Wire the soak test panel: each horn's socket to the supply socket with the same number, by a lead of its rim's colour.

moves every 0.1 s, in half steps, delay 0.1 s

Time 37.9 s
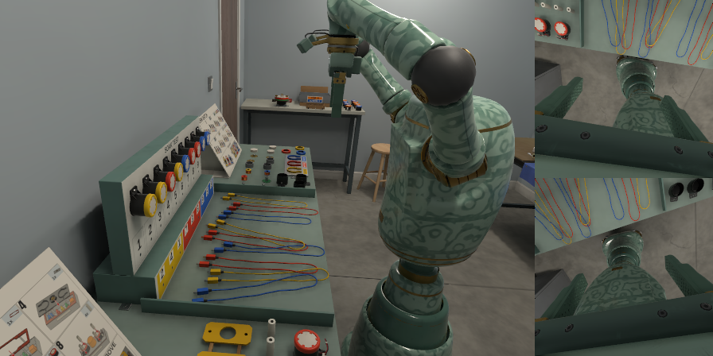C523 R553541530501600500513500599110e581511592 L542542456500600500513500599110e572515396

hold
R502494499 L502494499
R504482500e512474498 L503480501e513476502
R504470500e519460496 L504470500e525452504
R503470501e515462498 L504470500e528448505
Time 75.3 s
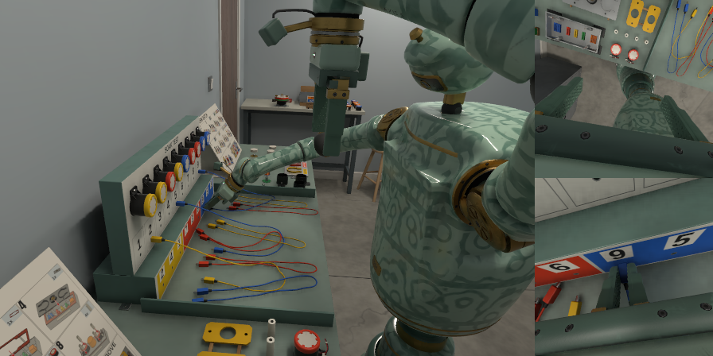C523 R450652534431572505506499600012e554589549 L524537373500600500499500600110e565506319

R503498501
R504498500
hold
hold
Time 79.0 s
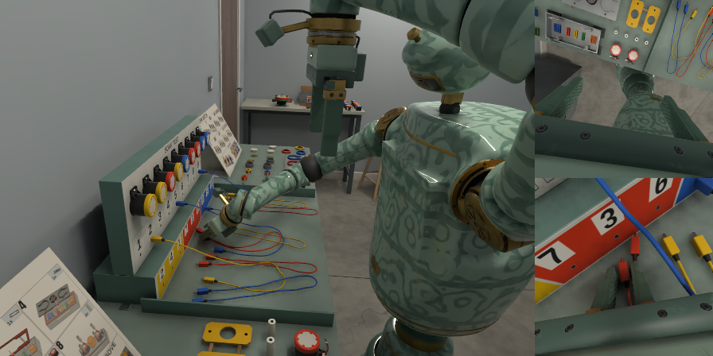C523 R455656494439571535548499588021e540604524 L523537373500600500499500600110e565506319

hold
R500500500500500500479
hold
hold
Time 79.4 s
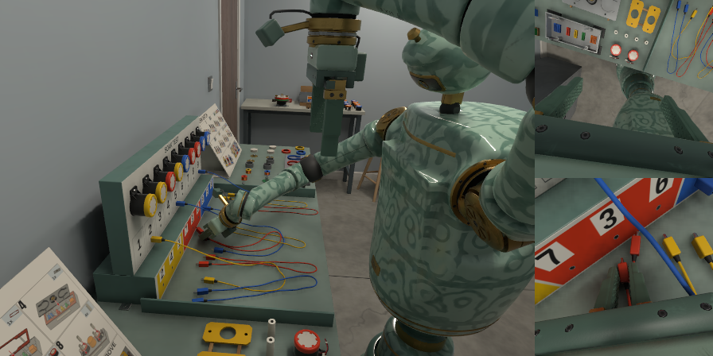C523 R455656494439571535548499588012e540604524 L523537373500600500499500600110e565506319

hold
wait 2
R512486493
R528468484e503494514
R541448479
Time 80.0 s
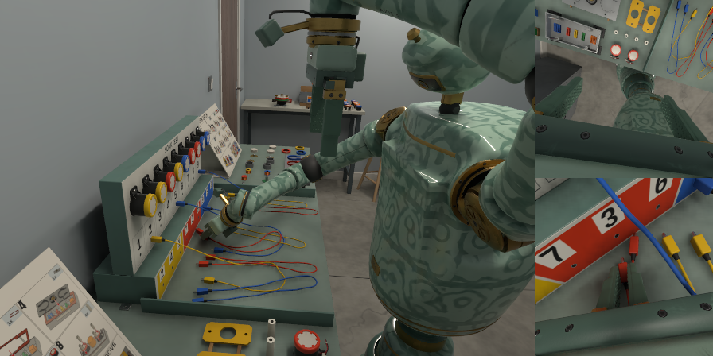C523 R457653492439571534548499588012e541604526 L523537373500600500499500600110e565506319

R547434473
R539420471
R523412471502496499500
R502424460502484499500e481478495
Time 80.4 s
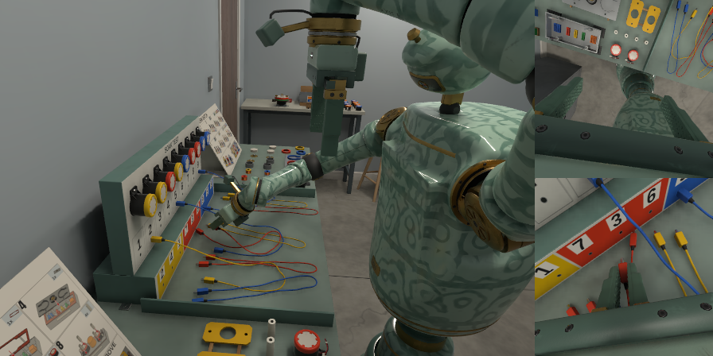C523 R465638486438571533547499588012e541603527 L523537373500600500499500600110e565506319

R486448446500472500500
R475468440500466500500
R471486441500466500500
R460492442500466500500
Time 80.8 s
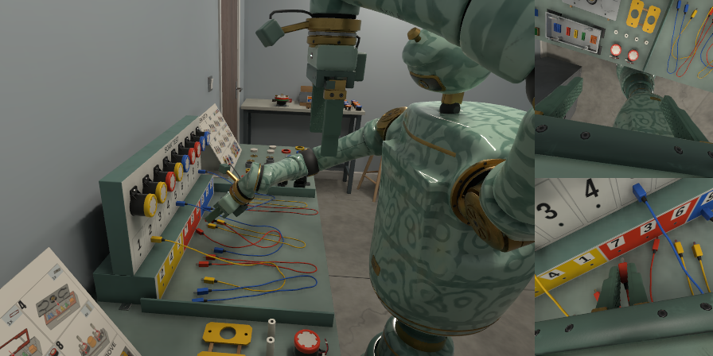C523 R461631475433572520526498596012e537599525 L523537373500600500499500600110e565506319

R448492445498466501500
R428494454498472501500
R414494466498482501500e464474461
R422496480498490501500e467474461
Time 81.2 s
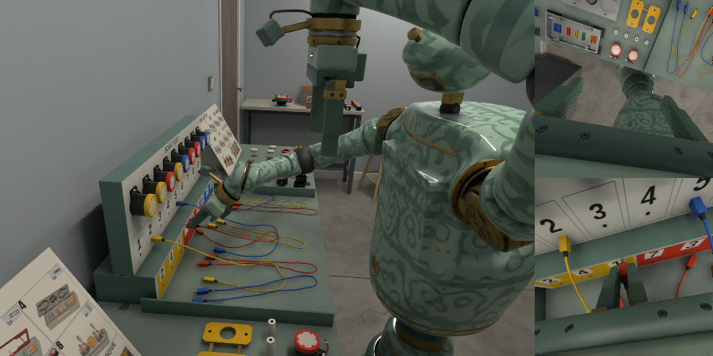C523 R447630465431572506508499600012e530595518 L523537373500600500499500600110e565506319

R444496490
R471496498
hold
hold
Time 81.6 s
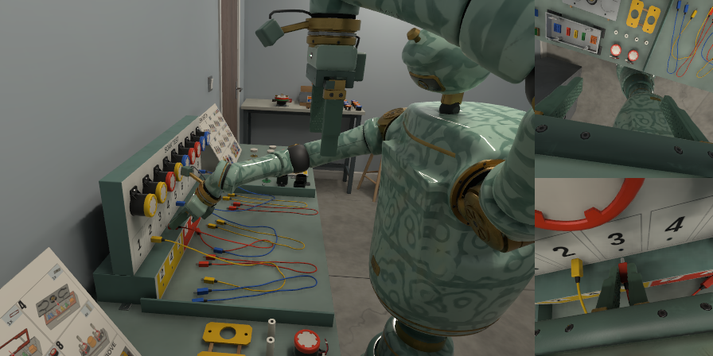C523 R439630464430572504506499600012e527592514 L523537373500600500499500600110e565506319

hold
R492500502501500502500
R483500503
R480500502501500502500
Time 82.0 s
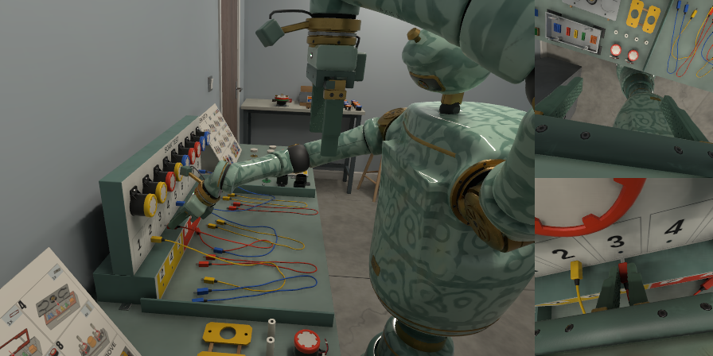C523 R437630464430571505506499600012e527592513 L523537373500600500499500600110e565506319

R482498501
R482498501
R479498503
R477500504
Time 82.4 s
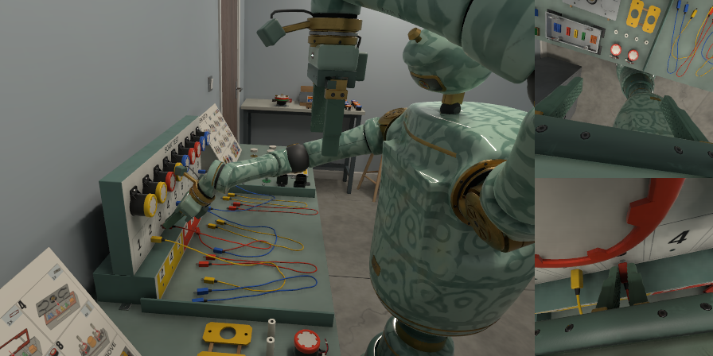C523 R434630464431572505505499600012e526591511 L524537373500600500499500600110e565506319

R472500504
hold
hold
R492500502
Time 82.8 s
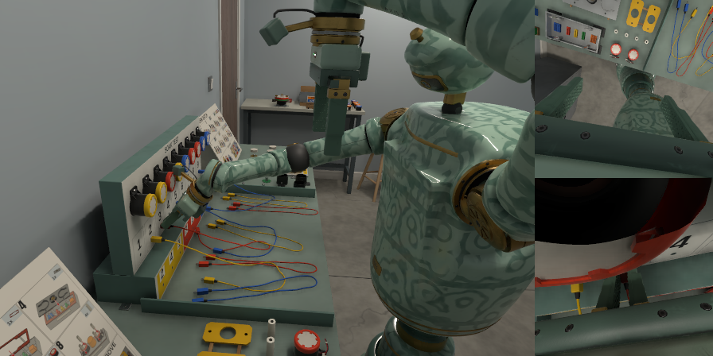C523 R433630464431572505505499600012e525591510 L524537373500600500499500600110e565506319

R501500502
R504498502
hold
hold
